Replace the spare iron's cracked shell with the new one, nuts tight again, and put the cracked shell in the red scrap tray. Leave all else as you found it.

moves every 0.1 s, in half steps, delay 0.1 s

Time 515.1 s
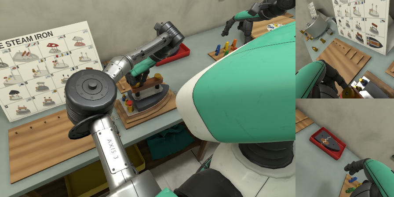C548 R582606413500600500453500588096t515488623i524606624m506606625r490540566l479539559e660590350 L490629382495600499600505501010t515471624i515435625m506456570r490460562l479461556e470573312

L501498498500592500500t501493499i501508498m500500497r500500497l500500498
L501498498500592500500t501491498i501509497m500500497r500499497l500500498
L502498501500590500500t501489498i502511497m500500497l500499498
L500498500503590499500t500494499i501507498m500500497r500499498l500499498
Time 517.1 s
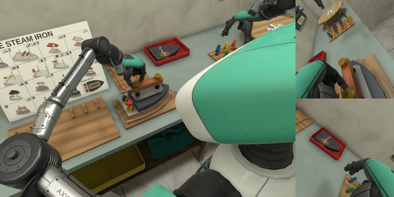C548 R582605413500600500453499588096t515488623i524606624m506606625r490540566l479539559e660590350 L490629383504600503406505465009t519470624i515437625m506455562r489457556l478459551e446595294

L502502501499544497500
hold
hold
Lt494485495i503515496
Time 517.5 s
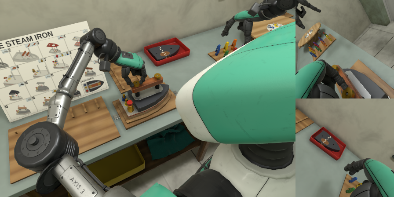C548 R582605413500600500453500588096t515488623i524606624m506606625r490540566l479539559e660589350 L490629383505600502403506476009t519470624i515437624m506455562r489457556l478459551e450596299

hold
hold
hold
hold
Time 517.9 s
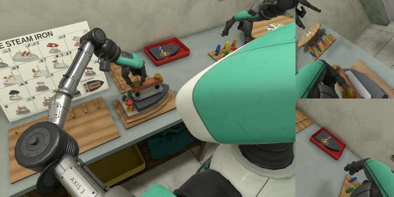C548 R582605413500600500453500588096t515488623i524606624m506606625r490540566l479539559e660589350 L490629383505600502403506476010t518470624i516437625m506455562r489457556l478459551e450596299

hold
Lt495487496i502513496
Lt498495499i501505499
Lt501500500i500499500
